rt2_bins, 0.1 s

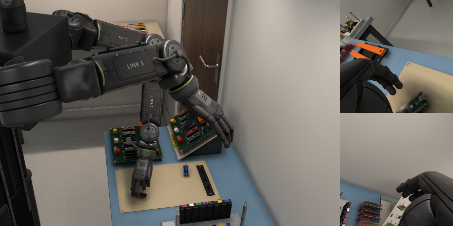R 560 -101 502, 0 0 -100, 100 0 0, 81, tips 13 -10 103, 18 89 104, 3 90 105, -11 90 102, -24 88 86. L 314 164 40, 0 0 -100, -1 100 0, 40, tips 12 -13 105, 20 -66 106, 5 -65 105, -8 -34 55, -18 -33 50. Base. Camera 640 -829 1020, -19 82 -54, 97 24 3

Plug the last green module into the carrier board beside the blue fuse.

0 128 128 128 128 128 128 0 128 128 128 128 128 128 128 128 128 128 128 128 128 128 128 128 128 123 128 128 127 163 128 127 128 128 129 128 128 129 128 128 128 128 128 128 128 128 128 128
